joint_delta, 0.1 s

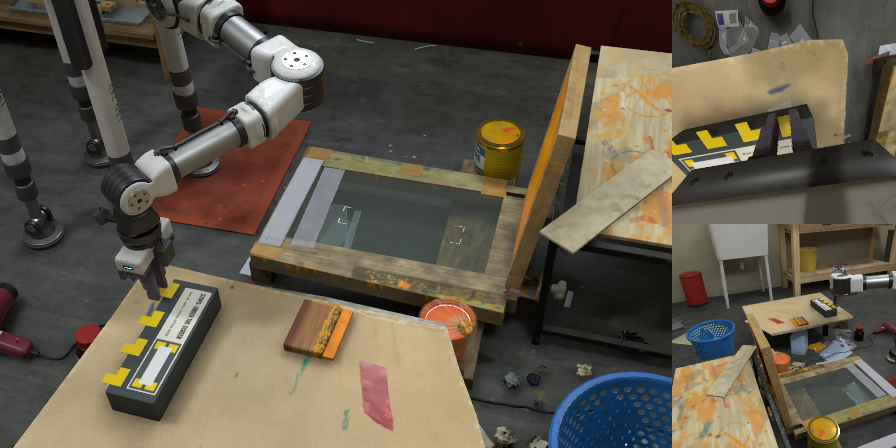R joints 27 85 93 98 -84 -88 -123, 361 -507 314, 0 0 -100, 5 100 0, 17. Torso joints 110. Base. Camera 958 -1358 1359, -22 70 -68, 97 25 -5

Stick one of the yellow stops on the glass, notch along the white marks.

R475514482528484482499483 T501 B500500500
